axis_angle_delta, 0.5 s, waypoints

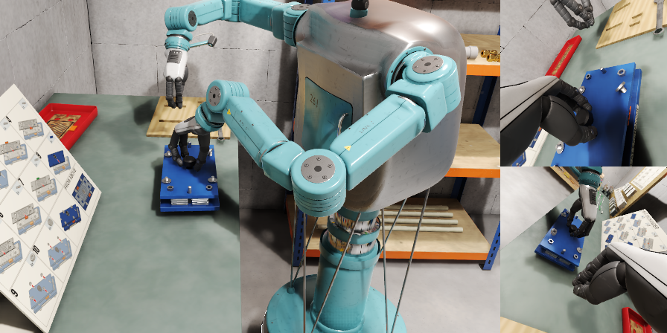R 419 -282 131, 0 1 -100, 56 83 0, 0, tips 14 39 123, 22 48 125, 4 50 125. L 458 -71 71, 4 -1 -100, -49 87 -2, 27, tips 13 -25 124, 24 -66 126, 4 -68 126. Base. Camera 799 901 635, -40 -78 -49, -90 43 5

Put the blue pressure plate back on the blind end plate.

right position: 0.0 0.0 0.0; thumb: 0.0 0.3 -0.1; index: 0.0 0.1 0.0; middle: 0.0 0.0 0.0
left position: 0.0 0.1 0.0; rotation: 0.92 0.36 0.17 0.1; gripper: 4.6; thumb: 0.3 0.8 0.1; index: 0.0 -1.1 -0.1; middle: 0.2 -0.9 -0.1
base: 0.0 0.0 0.0
